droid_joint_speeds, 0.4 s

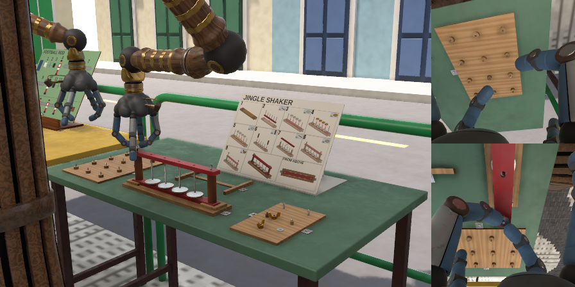R joints 21 45 -105 104 43 -89 -45, 422 99 126, 0 0 -100, -70 71 0, 11, tips 0 -15 163, 121 0 174, -1 16 163, -121 0 174. L joints 85 78 -128 123 57 -67 -6, 424 413 181, 0 0 -100, -57 82 0, 55, tips 0 38 168, 146 0 157, 0 -37 168, -146 0 157. Torso joints 616. Base. Camera -557 -1135 520, 72 65 -24, 67 -74 -2

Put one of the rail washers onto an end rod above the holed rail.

[0.00, -0.01, -0.01, -0.03, -0.01, 0.02, -0.01, 1.00, 0.000, 0.000, 0.000, 0.000, 0.000, 0.000, 0.000, 0.000, 0.000, 0.000, 0.000, 0.000, 0.00, 0.00, 0.00, 0.00, 0.00, 0.00, 0.00, 0.72, 0.000, 0.000, 0.000, 0.000, 0.000, 0.000, 0.000, 0.000, 0.000, 0.000, 0.000, 0.000, 0.000, 0.000, 0.000, 0.000]
